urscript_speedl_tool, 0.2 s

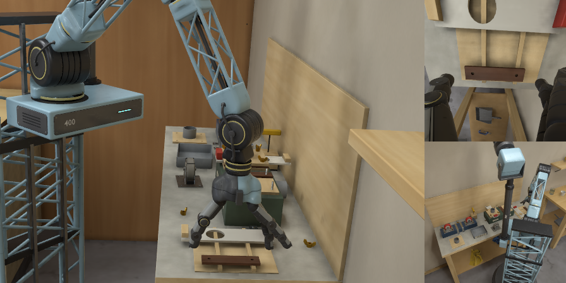R 87 603 1150, 0 100 0, 100 0 6, 152, tips 0 -91 176, 30 116 164, 0 89 178, -30 124 157. Camera 672, 2 30 95, 100 -6 0

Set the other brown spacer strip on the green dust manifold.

speedl(in_tool([0.000, 0.000, 0.013, 0.00, 0.00, 0.00]), a=5)
rq_move(0)
set_thumb([0.000, 0.000, 0.000])
set_index([0.000, 0.000, 0.000])
set_middle([0.000, 0.000, 0.000])
set_ring([0.000, 0.000, 0.000])
